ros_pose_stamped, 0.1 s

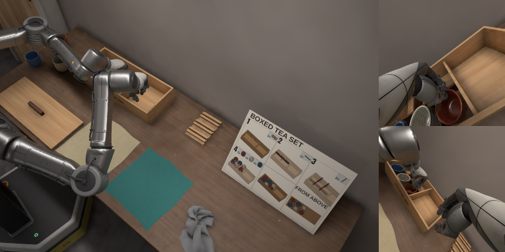R 600 -370 222, 0 0 -100, 82 58 0, 21, tips 16 32 134, 25 69 135, 7 69 135, -11 43 71. L 651 -140 72, -7 -1 -100, -98 -18 7, 0, tips 18 -45 134, 26 -59 135, 7 -58 135, -11 -47 60. Base. Camera 181 -1182 1300, 36 43 -83, 75 -66 -2
right_pose: {position: {x: 0.5999, y: -0.3698, z: 0.2222}, orientation: {x: -0.461, y: -0.888, z: 0.001, w: 0.002}}
right_gripper: {position: 0.0206}
right_thumb: {thumb_x: 0.0156, thumb_y: 0.0323, thumb_z: 0.1339}
right_index: {index_x: 0.0255, index_y: 0.0693, index_z: 0.1353}
right_middle: {middle_x: 0.0072, middle_y: 0.0688, middle_z: 0.1348}
right_ring: {ring_x: -0.0106, ring_y: 0.0433, ring_z: 0.0712}
left_pose: {position: {x: 0.6515, y: -0.1398, z: 0.0722}, orientation: {x: 0.769, y: -0.639, z: -0.022, w: 0.025}}
left_gripper: {position: 0.0000}
left_thumb: {thumb_x: 0.0176, thumb_y: -0.0448, thumb_z: 0.1338}
left_index: {index_x: 0.0257, index_y: -0.0586, index_z: 0.1352}
left_middle: {middle_x: 0.0068, middle_y: -0.0577, middle_z: 0.1347}
left_ring: {ring_x: -0.0109, ring_y: -0.0468, ring_z: 0.0603}
base: {forward: 0.0000, left: 0.0000, turn_left: 0.000}

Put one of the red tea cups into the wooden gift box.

right_pose: {position: {x: 0.5999, y: -0.3699, z: 0.2222}, orientation: {x: -0.461, y: -0.888, z: 0.001, w: 0.002}}
right_thumb: {thumb_x: 0.0157, thumb_y: 0.0318, thumb_z: 0.1340}
right_index: {index_x: 0.0255, index_y: 0.0691, index_z: 0.1353}
right_ring: {ring_x: -0.0106, ring_y: 0.0433, ring_z: 0.0713}
left_pose: {position: {x: 0.6513, y: -0.1396, z: 0.0721}, orientation: {x: 0.769, y: -0.639, z: -0.023, w: 0.025}}
left_thumb: {thumb_x: 0.0176, thumb_y: -0.0438, thumb_z: 0.1338}
left_index: {index_x: 0.0257, index_y: -0.0596, index_z: 0.1352}
left_middle: {middle_x: 0.0068, middle_y: -0.0587, middle_z: 0.1347}
left_ring: {ring_x: -0.0108, ring_y: -0.0461, ring_z: 0.0607}
base: {forward: -0.0001, left: -0.0001, turn_left: 0.000}
